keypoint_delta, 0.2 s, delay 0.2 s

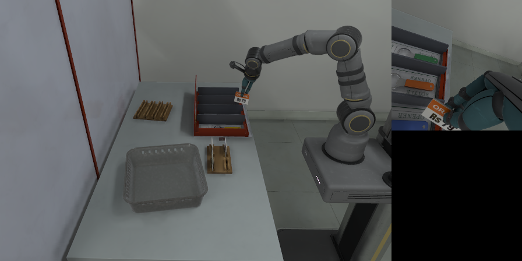R 209 601 1189, -30 95 -5, 48 20 85, 0, tips 13 33 104, 21 43 106, 5 45 105. Base. Camera 731, 0 55 83, 100 0 0

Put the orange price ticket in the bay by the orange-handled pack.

R502500548517492445498495450t502508497i499496499m500496498
